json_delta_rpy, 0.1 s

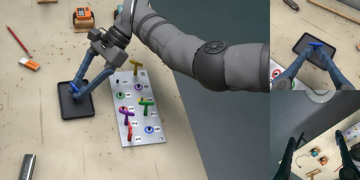R 400 -235 1036, 0 0 -100, 15 99 0, 124. L 701 51 829, 50 54 -68, 70 -71 -5, 8. Camera 471 837 1678, 7 -69 -72, -99 -15 5

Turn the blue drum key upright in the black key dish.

{"left": {"position": {"x": -0.2, "y": 0.5, "z": -1.2}, "grip": 0.06}}
